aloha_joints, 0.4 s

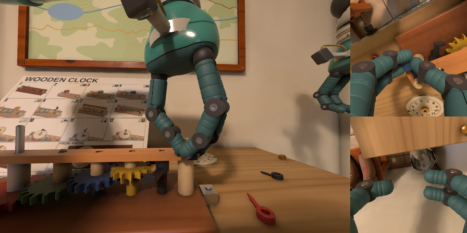R joints 83 94 -50 104 -73 105 -138, 401 -389 135, 0 0 -100, 99 -12 0, 34, tips 0 -26 130, 12 25 131, -12 25 131. L joints 112 40 -70 112 107 -86 -24, 335 -29 94, 2 -10 -100, 51 85 -7, 0, tips 0 9 145, 12 -3 145, -12 -11 148. Torso joints 474. Base. Camera 196 -6 123, 100 -6 2, -6 -100 0
[1.956, 0.696, -1.215, 1.951, 1.863, -1.505, -0.412, 0.00, 0.000, 0.009, 0.145, 0.012, -0.003, 0.145, -0.012, -0.011, 0.148, 1.453, 1.635, -0.868, 1.821, -1.272, 1.832, -2.409, 0.27, 0.000, -0.026, 0.130, 0.012, 0.025, 0.131, -0.012, 0.025, 0.131, 0.474, 0.000, 0.000, 0.000]

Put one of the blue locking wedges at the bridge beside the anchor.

[1.952, 0.693, -1.212, 1.938, 1.876, -1.511, -0.422, 0.04, 0.000, 0.013, 0.145, 0.012, -0.006, 0.145, -0.012, -0.015, 0.148, 1.453, 1.635, -0.867, 1.820, -1.272, 1.832, -2.410, 0.27, 0.000, -0.027, 0.130, 0.012, 0.025, 0.131, -0.012, 0.025, 0.131, 0.474, 0.000, 0.000, 0.000]
